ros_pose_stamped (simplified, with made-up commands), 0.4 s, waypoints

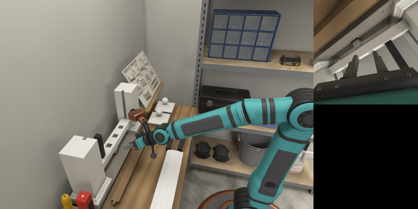R 522 429 875, 60 58 -55, -51 81 29, 39. Base. Camera -238 686 1637, 73 -41 -54, -50 -87 -1
pose: {position: {x: 0.5216, y: 0.4289, z: 0.8754}, orientation: {x: -0.181, y: 0.862, z: 0.251, w: 0.401}}
gripper: {position: 0.0393}
base: {forward: 0.0000, left: 0.0000, turn_left: 0.000}

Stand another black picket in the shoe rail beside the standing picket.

pose: {position: {x: 0.5328, y: 0.3055, z: 0.8476}, orientation: {x: 0.002, y: 0.947, z: 0.210, w: 0.245}}
base: {forward: -0.0001, left: 0.0000, turn_left: 0.000}
